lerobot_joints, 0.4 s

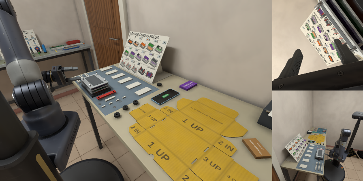R joints -27 37 126 -72 91 -85, 332 -97 123, 17 -98 -7, 34 12 -93, 68. Torso joints 455. Base. Camera -473 -384 445, 86 -5 -51, -10 -99 -7
{"j1.pos": -27.4, "j2.pos": 36.9, "j3.pos": 126.2, "j4.pos": -71.9, "j5.pos": 91.2, "j6.pos": -85.1, "grip.pos": 62, "t1.pos": 455.5, "forward.pos": 0.0, "left.pos": 0.0, "turn_left.pos": 0.0}

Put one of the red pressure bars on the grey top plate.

{"j1.pos": -17.1, "j2.pos": 28.3, "j3.pos": 113.1, "j4.pos": -57.2, "j5.pos": 93.6, "j6.pos": -80.8, "grip.pos": 76, "t1.pos": 455.5, "forward.pos": 0.0, "left.pos": -0.1, "turn_left.pos": 0.0}
